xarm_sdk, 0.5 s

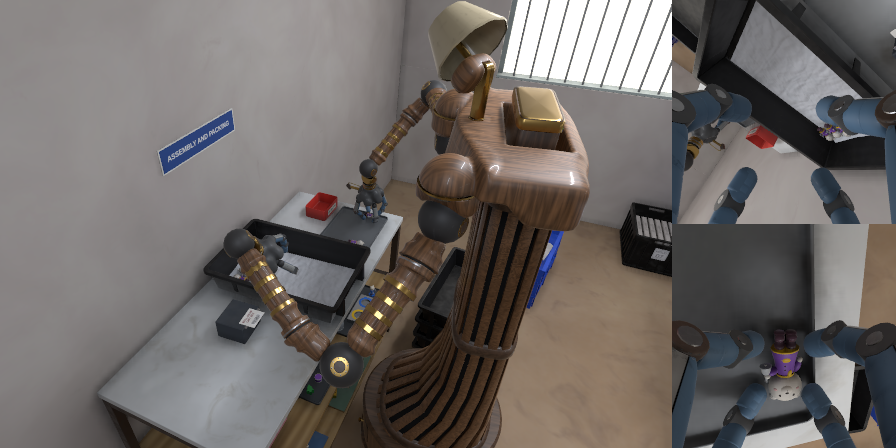R 403 -558 829, -5 -19 -98, -86 -49 14, 55, tips 0 -37 179, 37 0 179, 0 37 179, -37 0 179. L 578 194 1096, -9 -64 -76, 20 74 -65, 81, tips 0 51 179, 51 0 179, 0 -50 179, -51 0 179. Base. Camera 107 1251 2067, 21 -79 -58, -97 -25 0
right.set_servo_cartesian([402.6, -558.1, 828.6, 171.8, -8.2, -58.9])
right.set_gripper_position(237)
right.move_thumb(0.0, -37.1, 179.2)
right.move_index(36.8, 0.0, 178.8)
right.move_middle(0.3, 37.1, 179.3)
right.move_ring(-36.9, 0.0, 179.2)
left.set_servo_cartesian([578.2, 193.5, 1096.2, -139.7, 3.3, 168.0])
left.set_gripper_position(355)
left.move_thumb(0.0, 50.6, 179.2)
left.move_index(51.2, 0.3, 178.8)
left.move_middle(0.1, -50.5, 179.1)
left.move_ring(-50.9, -0.1, 178.8)
base.move(0.0, 0.0, 0.0)

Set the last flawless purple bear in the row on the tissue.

right.set_servo_cartesian([402.5, -558.1, 828.2, 171.8, -8.0, -58.9])
right.set_gripper_position(105)
right.move_thumb(0.0, -25.6, 177.1)
right.move_index(24.1, 0.1, 176.0)
right.move_middle(0.0, 23.0, 176.2)
right.move_ring(-23.4, 0.1, 175.8)
left.set_servo_cartesian([578.3, 193.2, 1096.3, -139.6, 3.3, 168.0])
left.set_gripper_position(357)
left.move_thumb(0.0, 51.1, 179.5)
left.move_index(51.6, 0.3, 178.9)
left.move_middle(0.1, -50.8, 179.2)
left.move_ring(-51.7, 0.2, 178.4)
base.move(-0.1, 0.0, 0.0)
